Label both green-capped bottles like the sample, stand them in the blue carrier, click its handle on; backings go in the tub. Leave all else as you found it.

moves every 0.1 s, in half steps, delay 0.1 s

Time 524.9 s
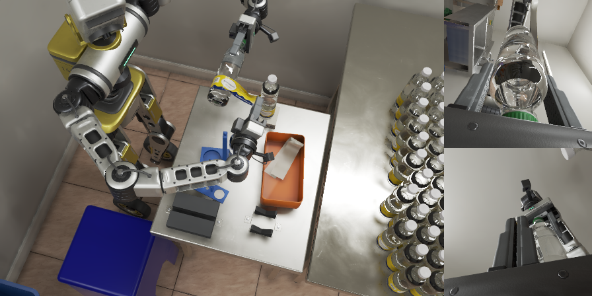C565 R528757409530499595461591513002e440756346 L510754439463500407500400500057e498760554

R486524504510500529500
R486524504510500529500
R484520504510500529500
R486518504508500527500e489494494
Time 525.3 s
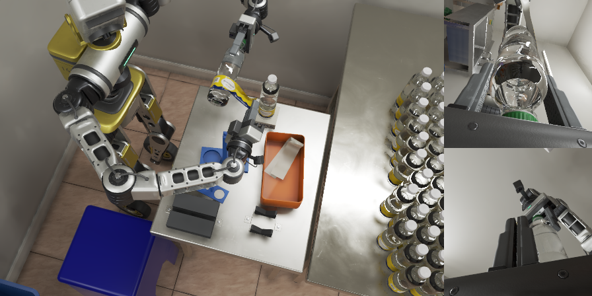C565 R525762409531498595442579520002e437758344 L510754439463500407500400500057e498760554

R488514504507500521500
R490508503504500516500
hold
hold
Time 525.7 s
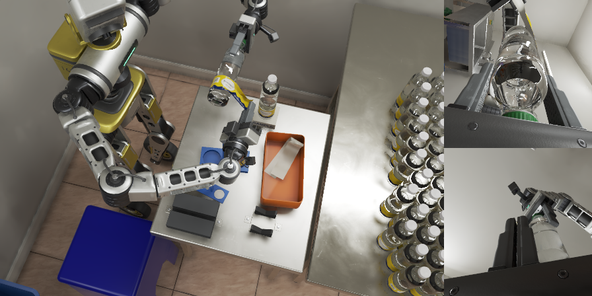C565 R523764410531499595433571523002e436757344 L510754439462500407500400500057e498760554

hold
R500500500502498500500
R500502500
R500502500502498500500
R502500500502498498500
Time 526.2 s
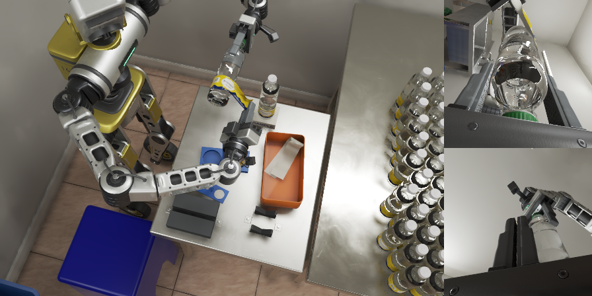C565 R524764410530498595433571523002e436757344 L510754439463500407500400500057e498760554

R502502500504498499500
R502502500504498499500
R500502498502498500500
hold
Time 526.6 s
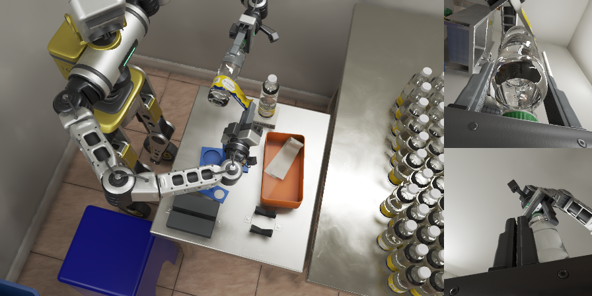C565 R524764410529496596433571523002e438759344 L510754439463500407500400500057e498760554

hold
R500500500
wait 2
R500500500502498500500
R500500500504496499500
R500502500504496499500
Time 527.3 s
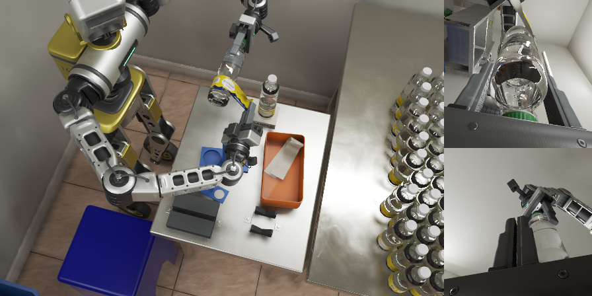C565 R524764410528495596433571523002e438759345 L510754439463500407500400500057e498760554

R500502498504496497500
R500500498504496497500
R500500498504496499500
hold
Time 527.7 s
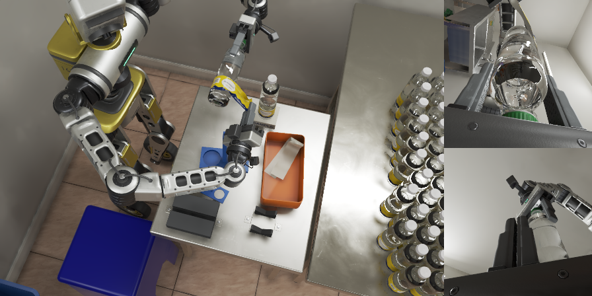C565 R524765410525492597433571523002e439760346 L510754439463501407500400499057e498760554

hold
hold
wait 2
R500500500504496499500
R500500500506494497500
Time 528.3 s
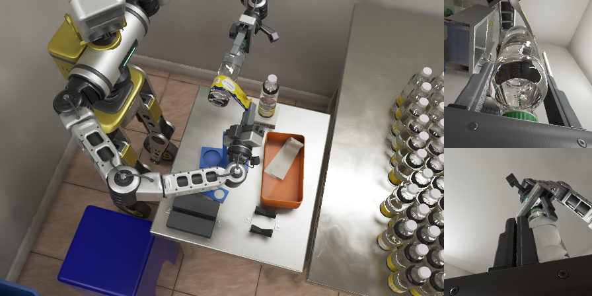C565 R524764410524491597433571523002e440761346 L510754439463501407500400499057e498760554

R500502500506492497500
R500502500508492499500
R500500500508492499500
R500500498508492497500
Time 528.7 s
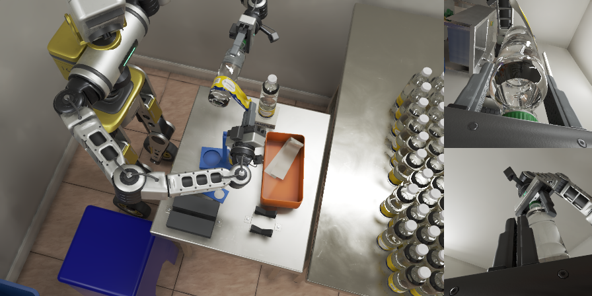C565 R524764411518485597433571523002e443763348 L510754439463501407500400499057e498759554

hold
hold
L496494503
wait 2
R500502498496504503500
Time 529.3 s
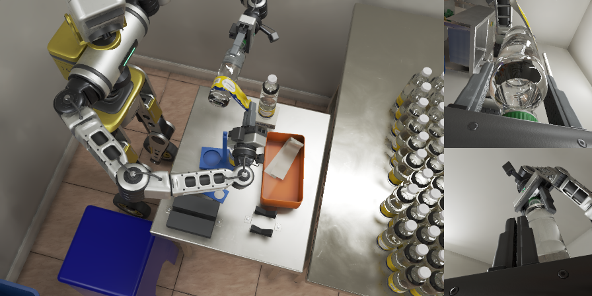C565 R524764411515483597433571523002e444765349 L510754439464501407500400499057e498759554

R499502496492508503500
R499502496490510503500
R500502498493510505500
R496504499496508511500
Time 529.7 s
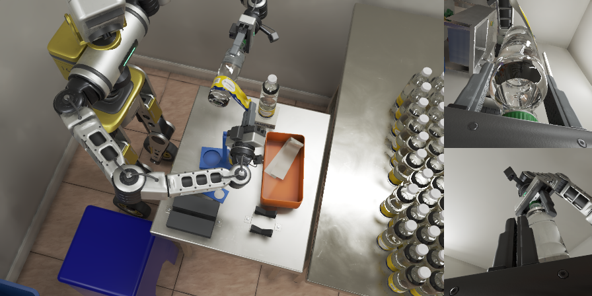C565 R524764410520488597433571523002e441762347 L510754439463501407500400499057e498759554

R492508501500504516500
R486514504506502523500
R481516505508500529500
R479514505511500531500
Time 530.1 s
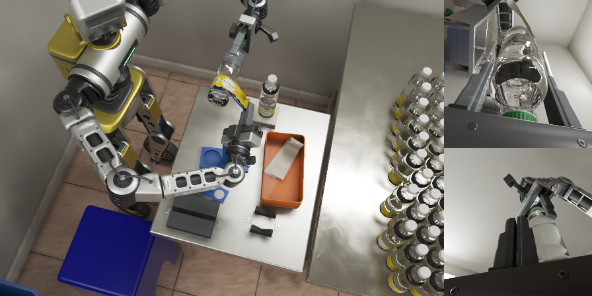C565 R522767411525490596424560526002e437762344 L510754439463501407500400500057e498760554

R481514507511500531500e480496489
R481514507511500531500e482492491
R479510507511500531500
R479508507511500531500
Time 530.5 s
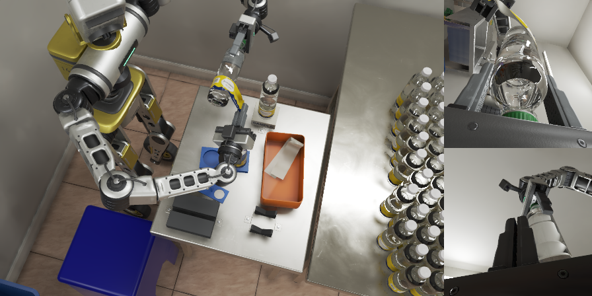C565 R518770412528488595413539530002e433761342 L510754439463501407500400499057e498760554

R479506507510500529500
R479504505510500529500
R479504507511500531500
R481504507511500531500
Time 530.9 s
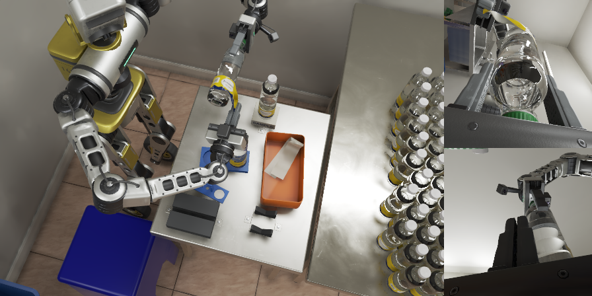C565 R514771414530487594407519532002e430760340 L510754439463501407500400500057e498760554

R481502507511500531500
R481500505511500531500
R481498507511500531500
R483498505510500527500
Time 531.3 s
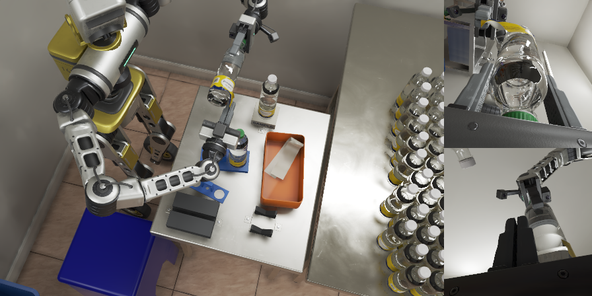C565 R509771415534487593406491533002e425759338 L510754439462500407500400500057e498760554

R484498504510500525500
R486498504510500523500
R488498504507500519500
R492498503504500514500
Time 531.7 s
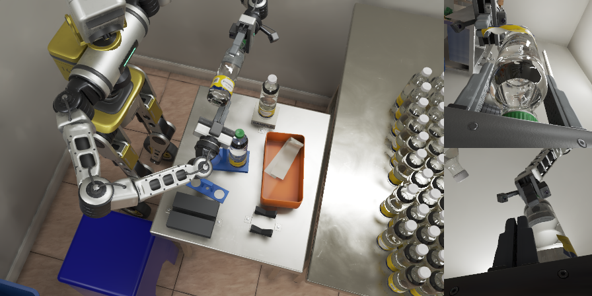C565 R506771416536487592409474532002e423758337 L510754439462501407500400500057e498760554

R494498503503500510500
hold
hold
hold
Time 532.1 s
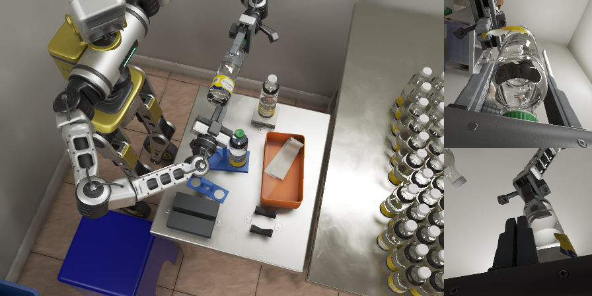C565 R505770417537488592411466532002e421757337 L510754439462500407500400500057e498760554

R502500498500500500511
R506502497
R508502497497500494504
R508502497493500481500e509500503
R506500497489500469504e513504504
